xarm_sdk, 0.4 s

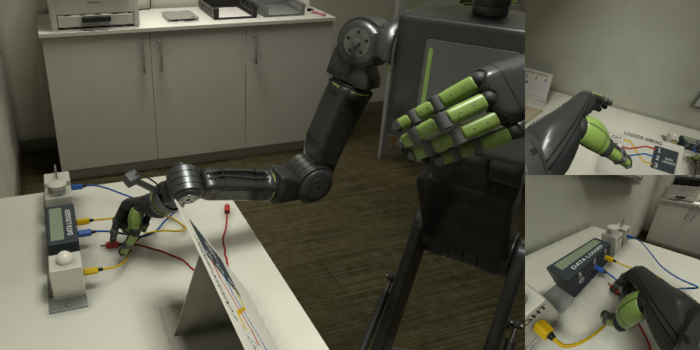R 430 -571 36, 47 -21 -86, -41 -91 0, 25, tips 15 19 124, 16 74 125, 6 44 74, -10 40 66, -22 39 59. L 528 73 492, 4 -76 -65, -98 8 -17, 96, tips 15 12 123, 21 -106 124, 4 -106 125, -13 -107 122, -28 -104 102. Base. Camera 1120 249 719, -75 -49 -45, -56 83 2
right.set_servo_cartesian([429.8, -571.1, 36.0, 180.0, -30.7, -24.4])
right.set_gripper_position(219)
right.move_thumb(15.1, 19.3, 124.2)
right.move_index(15.6, 74.1, 125.1)
right.move_middle(6.0, 44.0, 74.4)
right.move_ring(-9.7, 40.3, 66.0)
right.move_little(-21.5, 39.1, 59.3)
left.set_servo_cartesian([527.5, 72.9, 492.3, -165.6, -48.3, -105.8])
left.set_gripper_position(850)
left.move_thumb(15.0, 12.0, 123.1)
left.move_index(21.1, -105.6, 124.2)
left.move_middle(4.0, -106.2, 125.3)
left.move_ring(-12.6, -106.9, 121.5)
left.move_little(-28.1, -104.4, 102.2)
base.move(0.0, 0.0, 0.0)

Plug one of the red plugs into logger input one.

right.set_servo_cartesian([421.2, -586.5, 34.0, 180.0, -30.6, -38.7])
right.set_gripper_position(93)
right.move_thumb(16.2, 31.4, 122.0)
right.move_index(16.7, 61.9, 123.0)
right.move_middle(6.0, 44.0, 71.9)
right.move_ring(-9.7, 40.3, 63.6)
right.move_little(-20.6, 39.1, 58.1)
left.set_servo_cartesian([527.7, 72.8, 492.4, -165.6, -48.3, -105.8])
base.move(0.1, -0.1, 0.0)
